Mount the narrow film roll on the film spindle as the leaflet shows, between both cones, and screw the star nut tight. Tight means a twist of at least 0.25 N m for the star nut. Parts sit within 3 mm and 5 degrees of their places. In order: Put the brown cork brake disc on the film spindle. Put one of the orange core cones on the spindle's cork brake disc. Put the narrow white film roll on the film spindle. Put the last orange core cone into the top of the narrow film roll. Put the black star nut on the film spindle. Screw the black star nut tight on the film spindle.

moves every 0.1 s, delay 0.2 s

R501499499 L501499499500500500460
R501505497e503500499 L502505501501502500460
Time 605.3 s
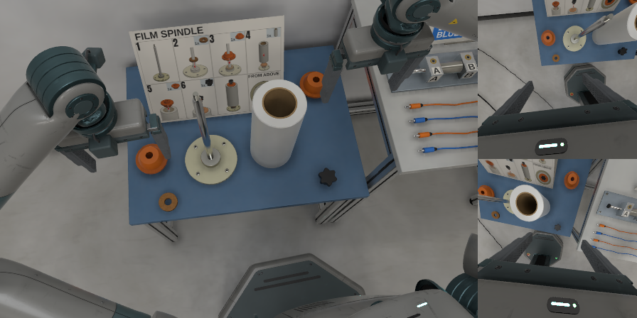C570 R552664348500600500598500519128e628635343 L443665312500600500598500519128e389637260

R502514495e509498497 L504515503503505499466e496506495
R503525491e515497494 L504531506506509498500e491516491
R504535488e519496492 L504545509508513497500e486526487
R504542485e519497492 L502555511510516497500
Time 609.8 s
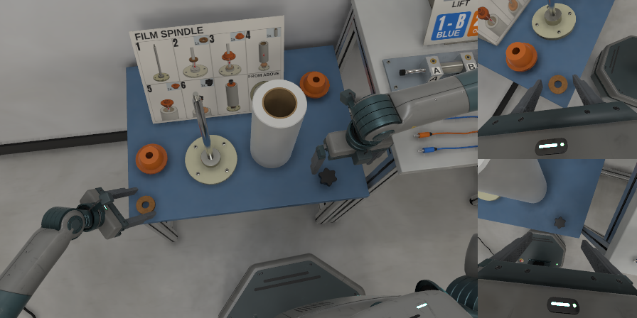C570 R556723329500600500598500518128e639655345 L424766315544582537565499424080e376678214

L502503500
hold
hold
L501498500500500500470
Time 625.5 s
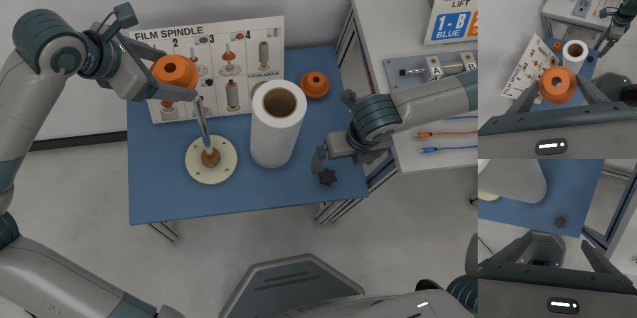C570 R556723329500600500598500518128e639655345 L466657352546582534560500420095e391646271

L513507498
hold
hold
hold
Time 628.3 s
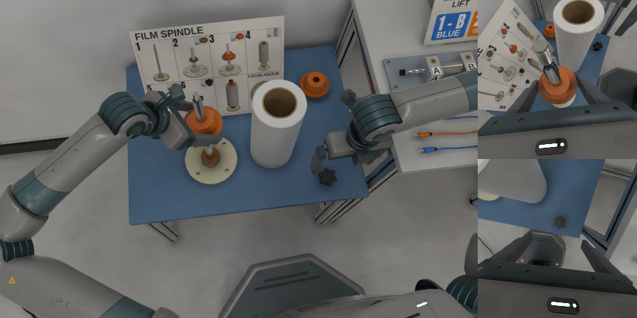C570 R556723329500600500598500518128e639655344 L473712352546582533559500419095e385669268

L500558498
L500558499
L501558499e502523500
L501556499
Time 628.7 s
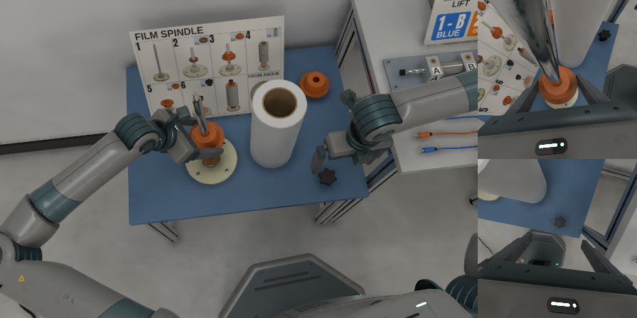C570 R556723329500600500598500518128e639655344 L473733352546582533558500419095e385679266

L501548498
L500538498
L500526498
R501499499 L501518499
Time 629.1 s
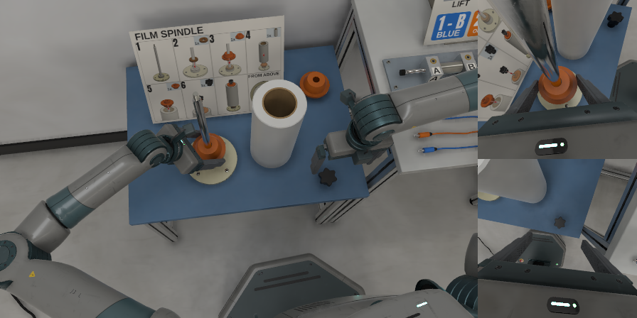C570 R556723330500600500598500518128e639655345 L473754352546582533559500419095e386688266

L501509499
hold
hold
L501500499500500500526
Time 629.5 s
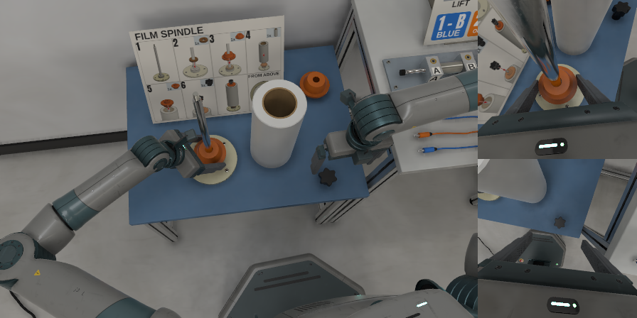C570 R556723329500600500598500518128e639655345 L473759352546582533559500419095e386691266

hold
hold
hold
R500498500500500500460 L499497499
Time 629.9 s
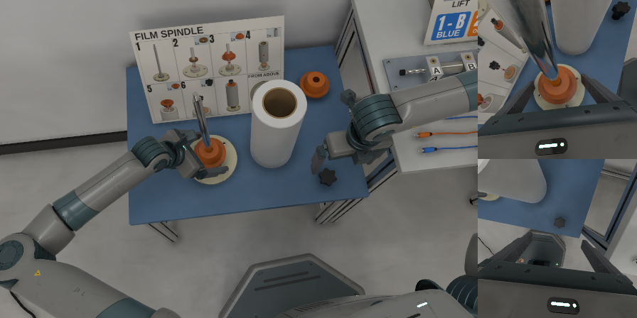C570 R556723329500600500598500518128e639655344 L473760351546582533559500419121e386691266

R498491502500502500460 L495491495
R496481506500504501460 L488482490
R492466510500507501464 L481472485
R488454513500509500500 L476465482
R484448515500510500500 L475466481
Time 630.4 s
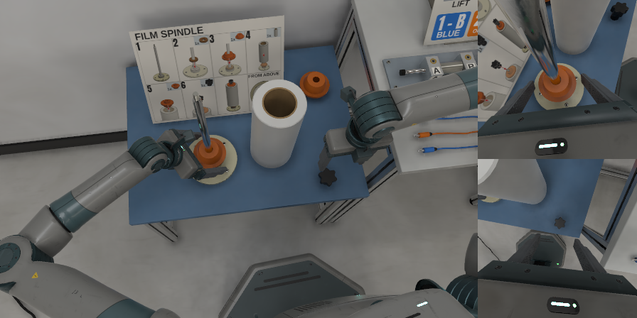C570 R555719331500600500599500515062e639652344 L470756349546582533559500419121e384688261

R482447517500510500500e481468498 L475471482
R480450519500510500500e478469498 L472481482
R477454521501510500500 L467489481
R474462524501510500500 L461498478
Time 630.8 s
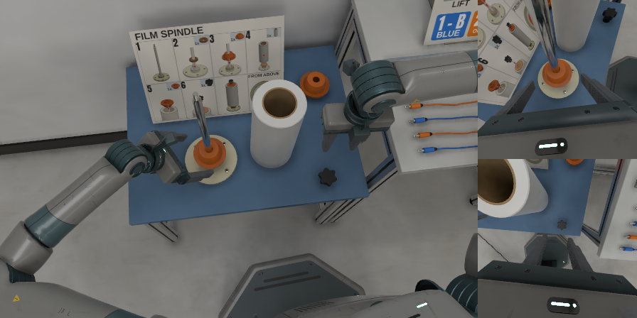C570 R550703336500600499600500505052e635644344 L462746344546582534559500419121e380684253

R472471527501510500500 L458504477
R471482529500510500500 L462506480
R471491530500510500500 L471506485
R475499527501509501500 L484503491
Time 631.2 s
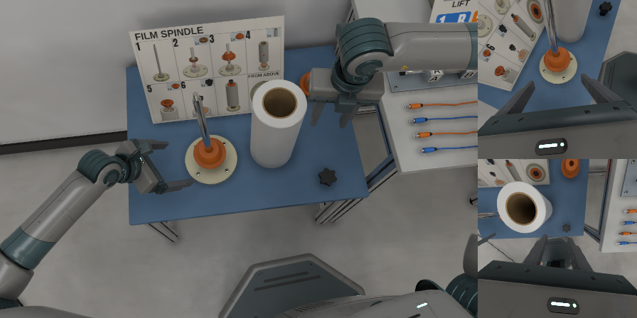C570 R540688346500600500600500491052e622634344 L447744335546582534559500419121e377681236

R481506522501508501500
R488511514501507501500e487503503 L499499498
R494514508501505500500e492505503
R497510503501503500500
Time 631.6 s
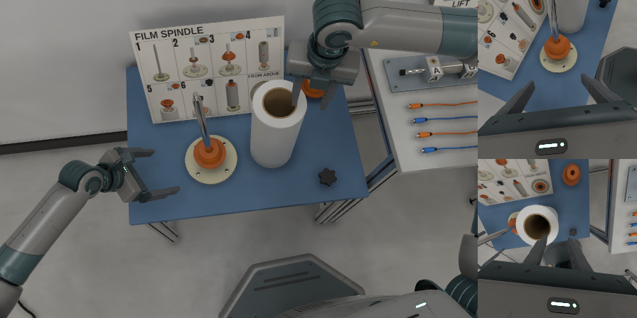C570 R531688355500600499598500479052e614635346 L441746332547582533559500419121e376680232

hold
hold
hold
R502507500
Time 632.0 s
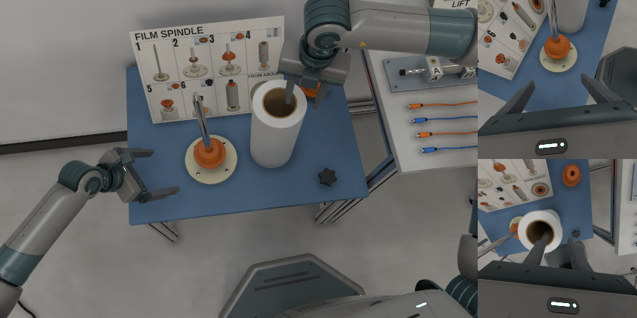C570 R529691357500600500597500476052e613636346 L441746332546582533559500419121e376680232

R502516500
R502527500
R501532499
R501535499
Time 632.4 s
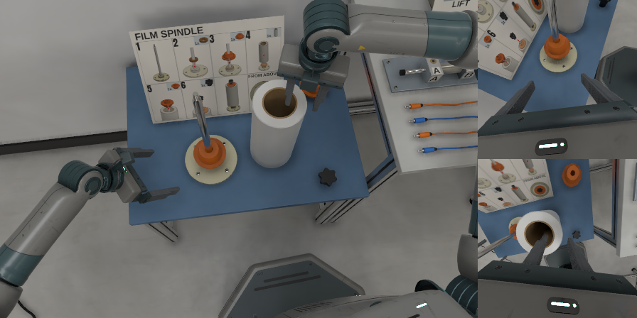C570 R529695357500600500597500476052e613637347 L441746332546582533559500419121e376680232

R501535499
R501533499
R501529499e501513503
R501522499e501510502 Le501498502
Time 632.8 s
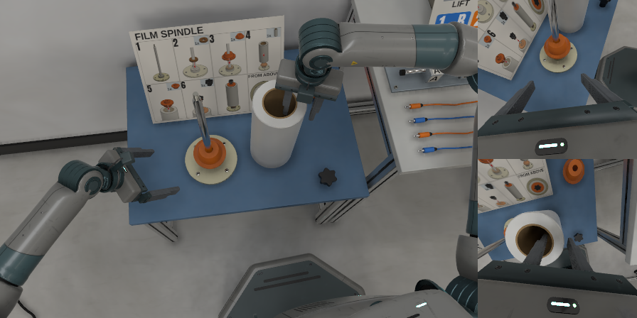C570 R529709357500600500597500476052e614646349 L441746332546582533559500419121e376680232

R501516499
R501509499
hold
hold
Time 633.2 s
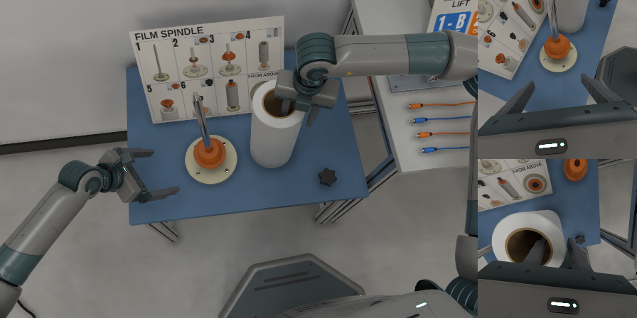C570 R529716357500600500597500476052e614649350 L441746332546582533559500419121e376680232

R501499499500500500460
R501499499500500500460
R501499499500500500466
hold
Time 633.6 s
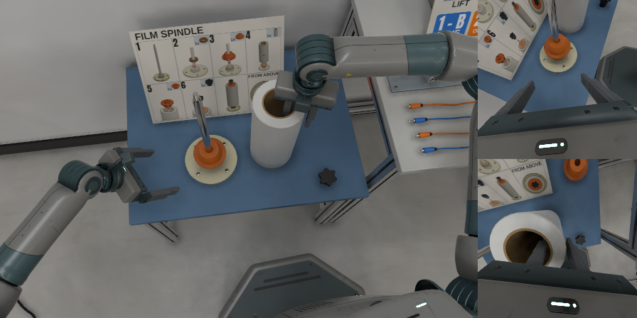C570 R529716357500600500597500476028e614649350 L441746332546582533559500419121e376680232

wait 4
R501498499 L501498499
R501493499e500495500 L501493499e500494503
R501486499e500488500 L501486500e500487503
R501476499e499481500 L501478500e500481503
R501465499501500501500e500475499 L501471499e500479502
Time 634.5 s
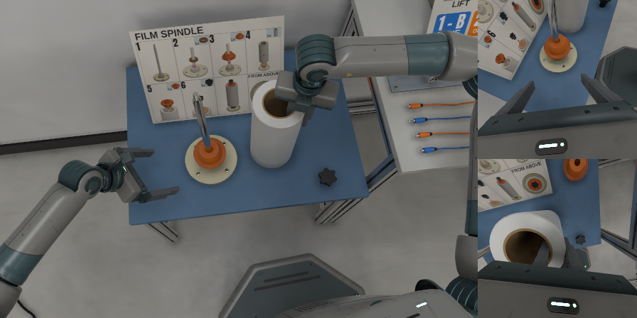C570 R529716357500600500597500476028e614648350 L441745332547582533559500419121e376678232

R498464499e505475499 L501473497e500479502
R498464500e509475499 L501473498e500478503
R500459499501500505500e506471499 L501474498e500476504
R500459499e504470499 L501473500e500475504
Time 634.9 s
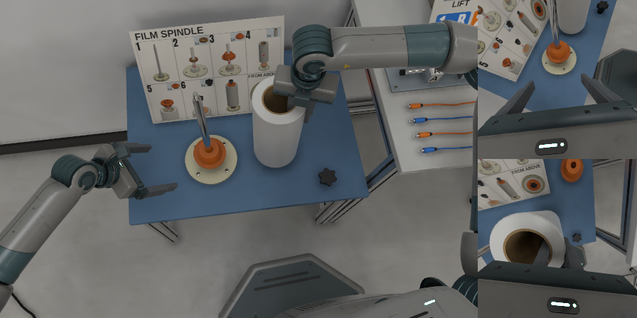C570 R529708357503600500597497476028e613639350 L441736332547582533559500419121e376670232

R499459500502500506500e505470499 L501472499e500474504
R499465499e506473499 L501472498e500474504
R501466499e504475499 L502473498e500475503
R501469498e501477500 L501476499e500478503
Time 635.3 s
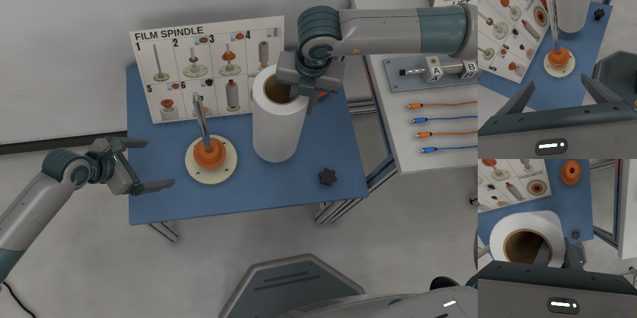C570 R529697357502600500597498476028e614629350 L441726333547582533559500419121e376660232

R500468499e501477500 L501475499e500477504
R499469499501500505500e502477500 L501476499e500477504
R500468499501500506500e502476500 L501474498e500477504
R501466499e502475500 L501473498e500476503
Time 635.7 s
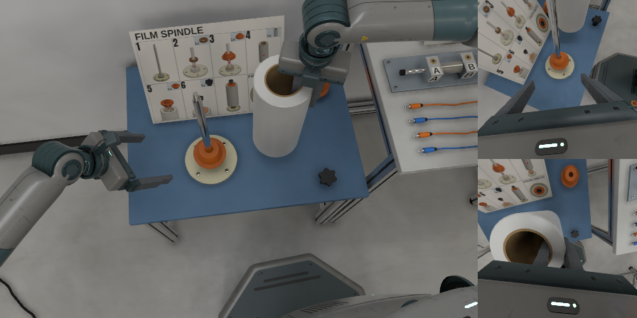C570 R530689357502600500597498476028e613622350 L441719333546582533559500419121e376654232

R501468499e501474500 L501474498e500475504
R501472499e500477501 L501479499e501476505
R500480498 L501487499e501483506
Le500492503
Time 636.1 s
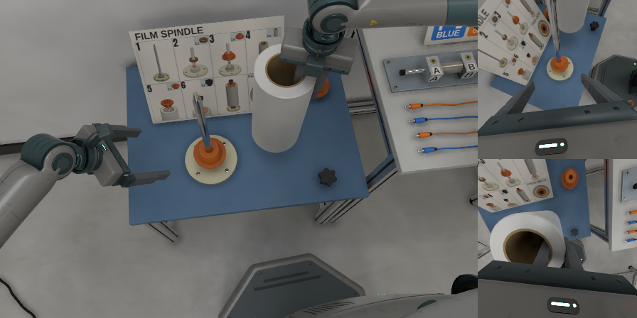C570 R529680357501600500597499476028e614613350 L441710332546582533559500419121e376644232

hold
hold
hold
R500491499
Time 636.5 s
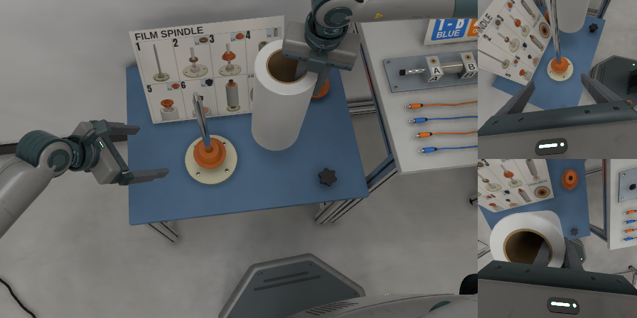C570 R530678357500600500597500476028e614610350 L441707333547582533559500419121e376640232

hold
R500489499
R500483499
R498474498
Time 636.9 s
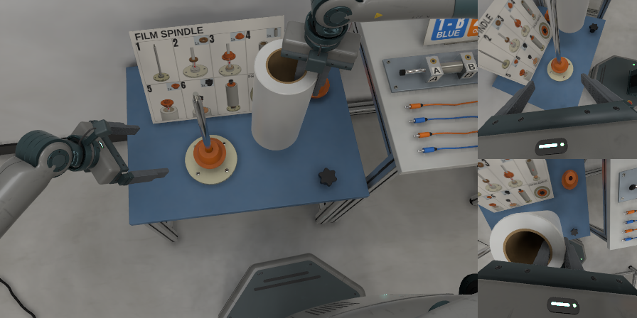C570 R529677357500600500597500476028e615610350 L441707333547582533559500419121e376640232

R495465498
R491457498502500505500
R487450498
R484444498
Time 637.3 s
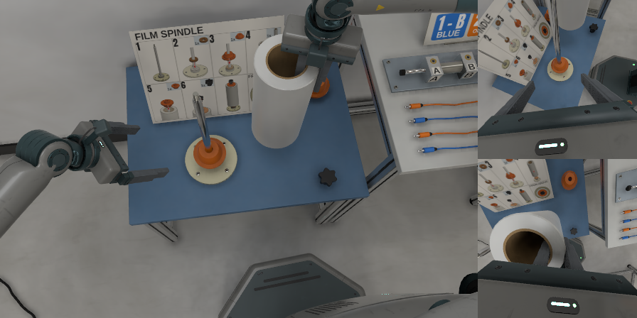C570 R529672357501600500597499476028e614607349 L441707333547582533559500419121e376640232

R483441496
R484440495
R485440494
R486440494e477470490
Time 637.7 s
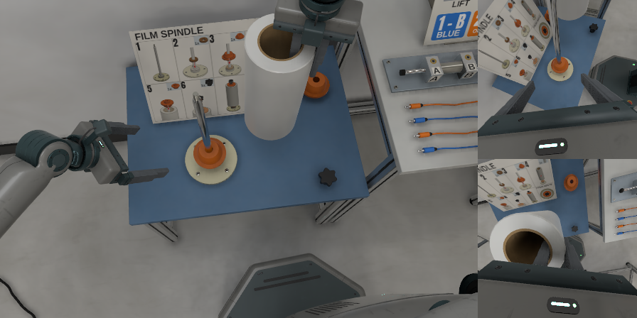C570 R523653356500600499597500476028e606596346 L441707333547582533559500419121e376640232

R486439494e477468487
R486439495e478459481
R485440495e479459479
R485441495e477460478
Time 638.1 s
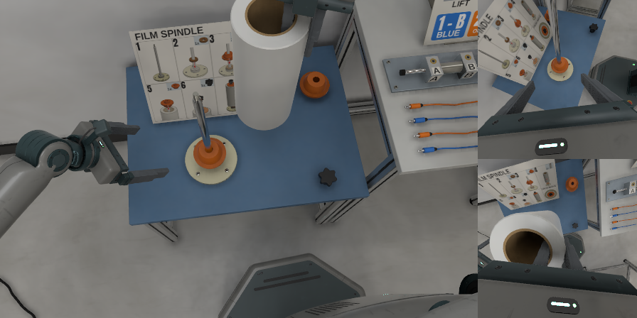C570 R518634354501600499597499476028e598585341 L441707333546582533559500419121e376640232

R485442495e475461476
R485446495e474464476
R487452496e476468476
R489460497e479474480
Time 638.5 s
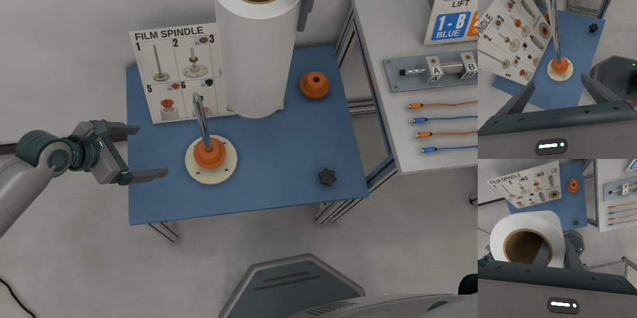C570 R512616353501600499597499476028e590571332 L441707333546582533559500419121e376640232

R493468498e483482487
R496477498e488489493
R499485498e493495498
R501490498e496498501
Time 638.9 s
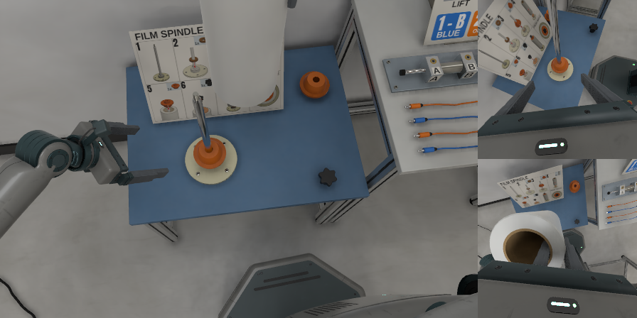C570 R508605352500600499597500476028e585565327 L441707333547582533559500419121e376640232

Re497499501
Re497499501
Re497499501
Re497498501
Re497498501
R498492498e494498502
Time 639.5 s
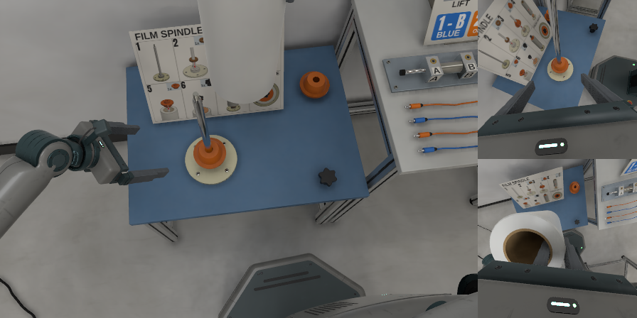C570 R507604352500600500597500476028e584565326 L441707333547582533559500419121e376641232

R493492497e489498500
R484492495e480498499
R475492492e472499496 L501498498
R468492491e464500494
R464492490e459501492
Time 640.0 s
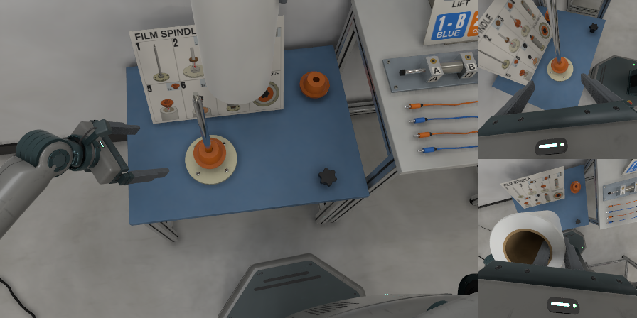C570 R502604352500600500597500476028e578565325 L441707333546582533559500419121e376640232

R463494490e458503492
R465499490e460505493
R471508492e469507497
R481518495e483509505
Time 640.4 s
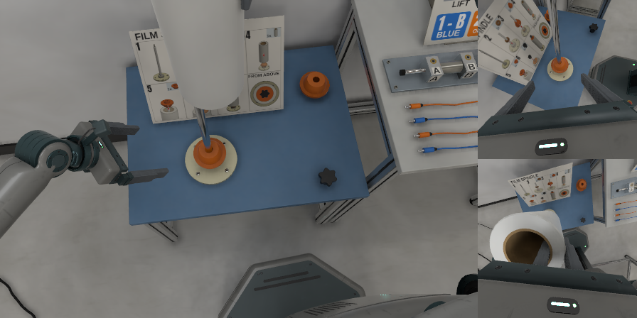C570 R488604348500600500597500476028e565567321 L441707332547582533559500419121e376641232

R491527497e497509513
R499531498e505510517
R502533498e507511518
R502536497e506513518
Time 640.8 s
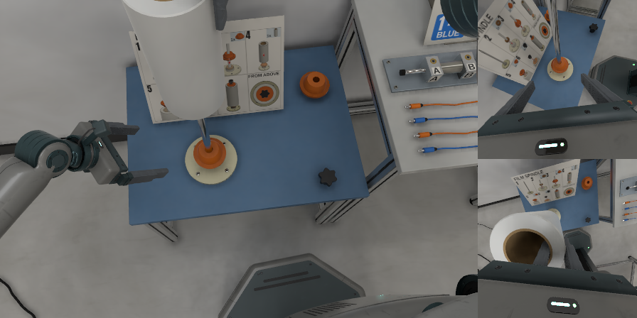C570 R483616348500600501597500476028e563570323 L441707333547582533559500419121e376641232

R501538497e506515519
R502541498e505516519
R502541498e503518518
R502543498e502519518
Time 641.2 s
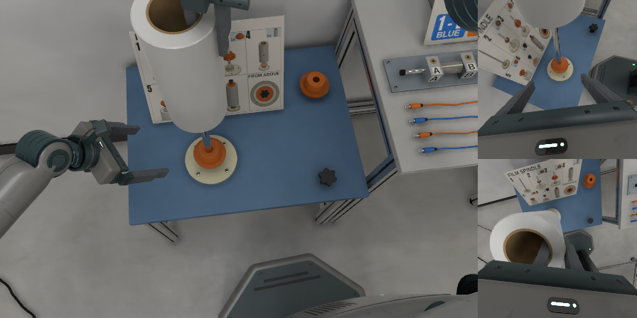C570 R483632347500600501597500476028e567576329 L441707332547582533559500419121e376641232

R502542498e500520517
R502542498e499520516
R502542497e498522515
R502542497e496523514
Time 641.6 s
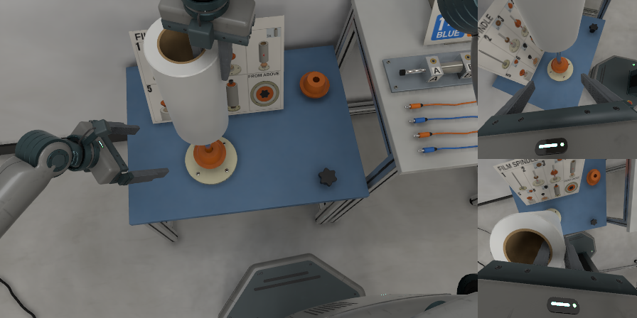C570 R483651348500600501597500476028e568583335 L441707332547582533559500419121e376640232

R501542498e496524513
R501542498e495524513
R501541498e494525512
R502541498e494525511
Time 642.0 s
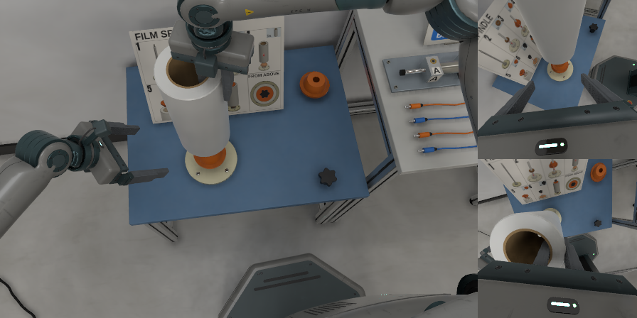C570 R483670347500600501597500476028e568592339 L441707332547582533559500419121e376641232

R502537498e493524510
R501531498e493521508
R501523498e494518507
R501517498e495515505
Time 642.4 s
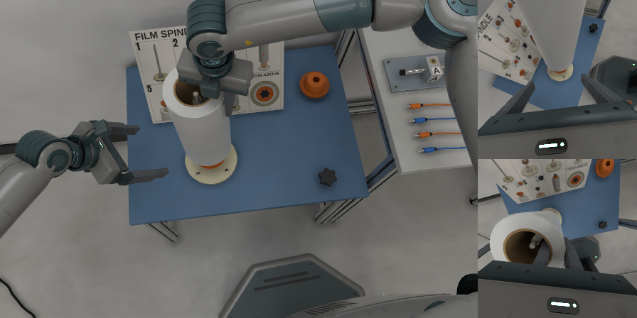C570 R483687347500600500597500476028e567600342 L441707333547582533559500419121e376640232

R501512499e495513505
R501510499e495511504
R501509499e496510504
R502508498e496510504
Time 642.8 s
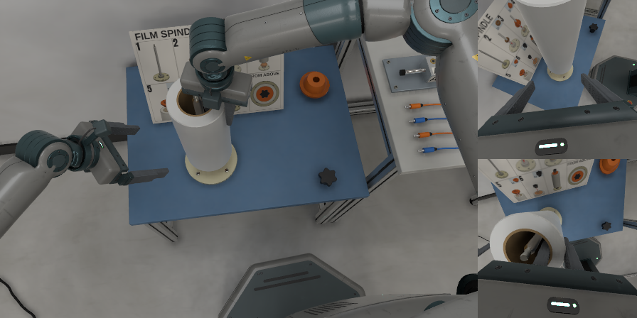C570 R483694347500600500597500476028e566604343 L441707332547582533559500419121e376641232

R501503498e496508503
R501498499e497505502
Re497504501
hold
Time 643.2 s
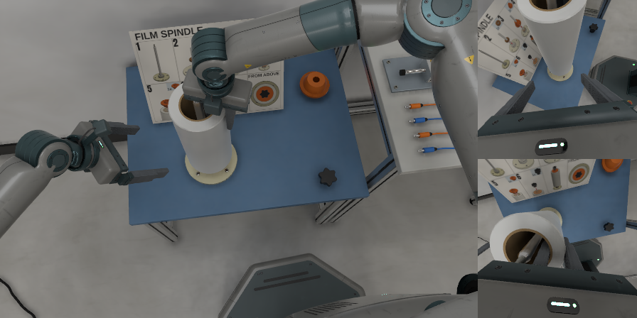C570 R483700347500600500597500476028e565607344 L441707333547582533559500419121e376640232

hold
hold
hold
R500499499500500500514
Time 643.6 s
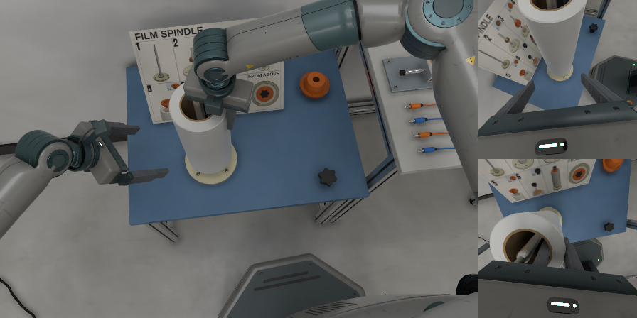C570 R483700347500600500597500476028e566607344 L441707332547582533559500419121e376641232

R500499499500500500512
hold
R502501499
R502496499
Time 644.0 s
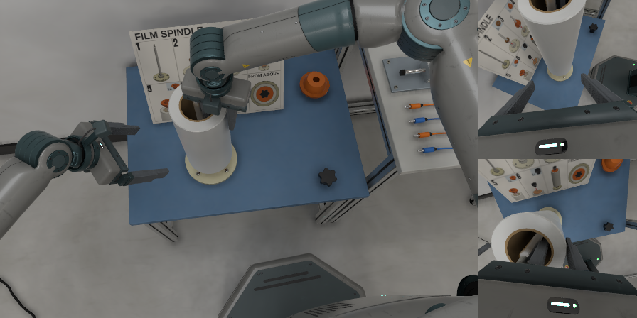C570 R483699347501600500597500476040e565607343 L441706332546582533559500419121e376641232

R501485499
R501470499
R501456499
R501448499
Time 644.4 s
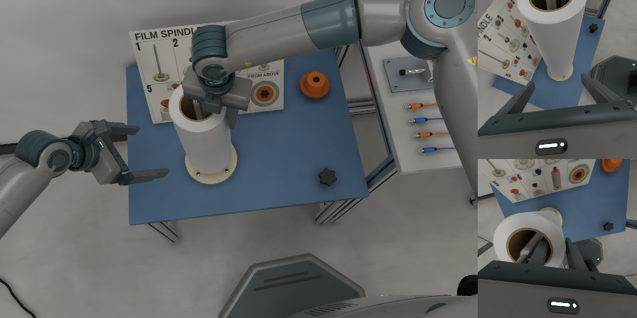C570 R483695347500600500597500476040e566605343 L441707332547582533559500419121e376641232

R501444499
R502448499e500475490
R502456499e499478491
R501469499
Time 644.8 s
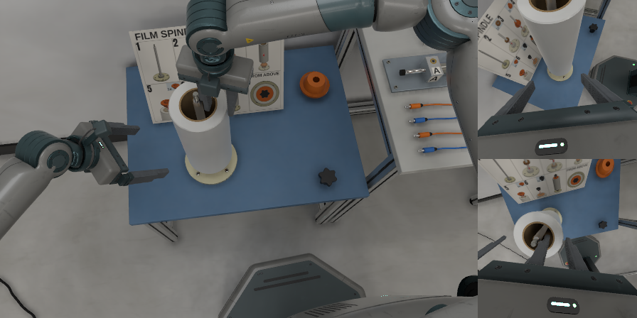C570 R483679347499600500597501476040e567598341 L441707332547582533559500419121e376641232

R501482499
hold
hold
hold
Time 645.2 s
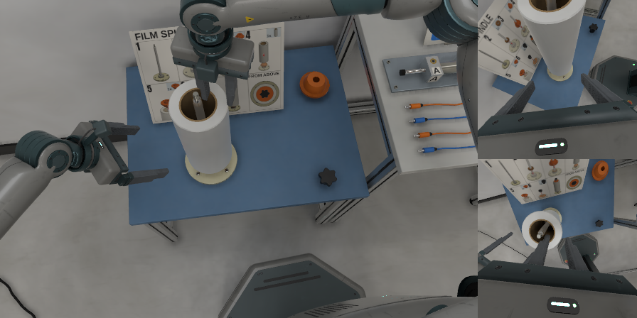C570 R483669347500600500597500476040e568592339 L441707332547582533559500419121e376641232

R504494505501503499540
R508490512502505499540
R514491519502508499540
R521498524503510498540
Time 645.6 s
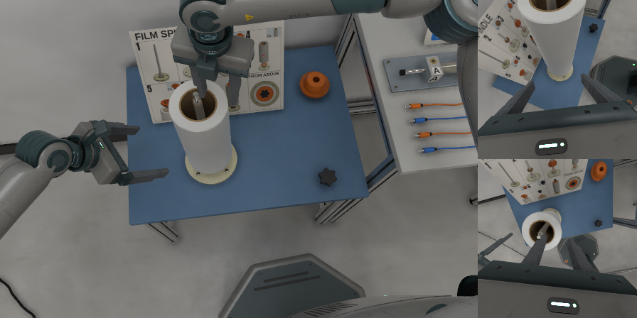C570 R484667349501600501596500473081e568591338 L441707332547582533559500419121e376641232

R531510528503512498537
R539520531504513497500
R545530531504513497500
R546535529504512497500e526512511
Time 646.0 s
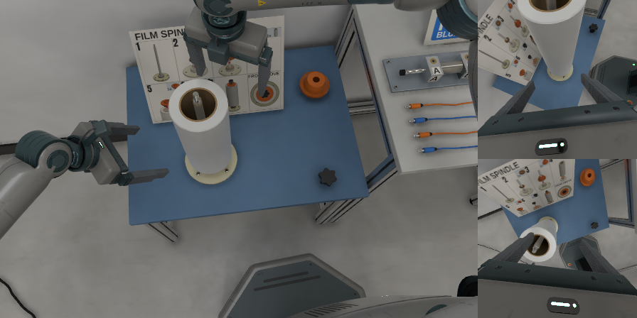C570 R493670359504600505592499460122e575591341 L441707332547582533559500419121e376641232

R546539527503511498500e527514511
R546541526503510498500
R545543525503510498500
R544544524503510498500
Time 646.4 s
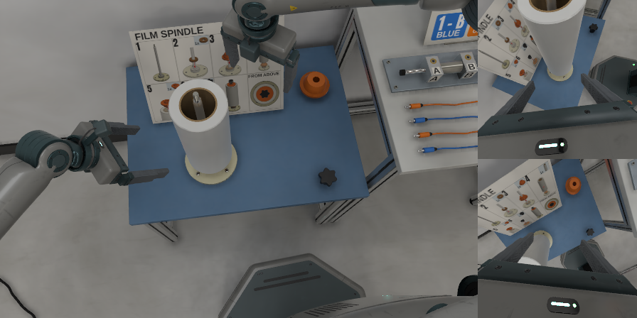C570 R509684370507599508585498447122e585595345 L441707332547582533559500419121e376641232

R542544524503509498500
R542545525503509498500
R540546526503509498500
R538547527503509498500e512527508
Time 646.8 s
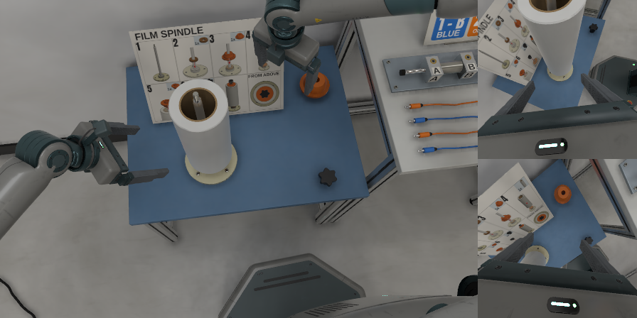C570 R524700379511599510578498437122e594603348 L441707332546582533559500419121e376641232

R537548528503509498500e508528507
R534548529503509498500
R532549530503509498500
R530549532504509498500
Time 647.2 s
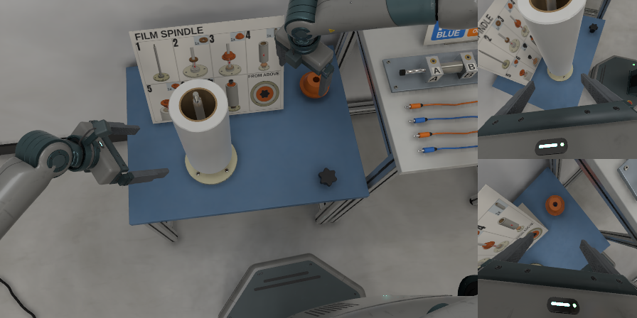C570 R537718389515598511570498429122e598613351 L441707332546582533559500419121e376641232

R528549533504510498500e501549506
R525550535504510498500e498554504
R522551535503509498500e491554501
R518549535503507499500e484550499
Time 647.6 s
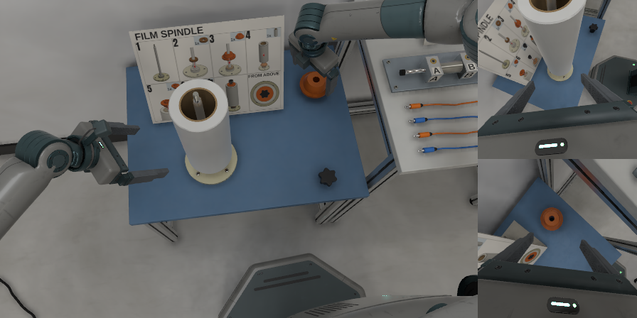C570 R547736401519597513561499421122e599629353 L441706332546582533559500419121e376641232

R513541528e482542498
R508531519
R504518509
hold
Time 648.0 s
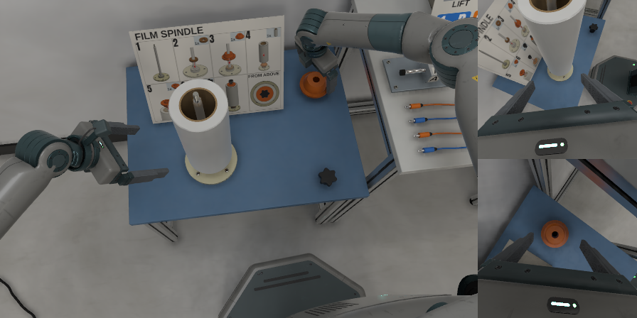C570 R552752412521597513555499417122e594645353 L441707332546582533559500419121e376641232

R500501501501500500500
R500499500
hold
R501500499
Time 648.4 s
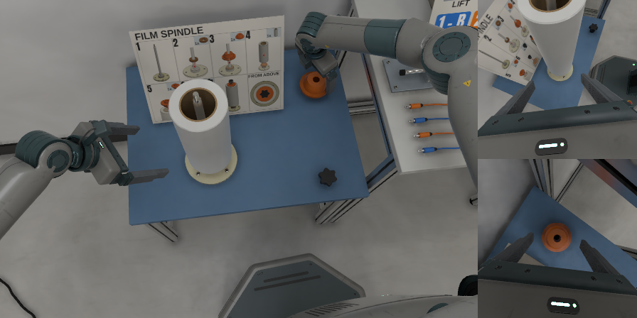C570 R552754413521597514556500417122e593646353 L441707332546582533559500419121e376641232

R501506499
R502514500
R503523501
R504527502
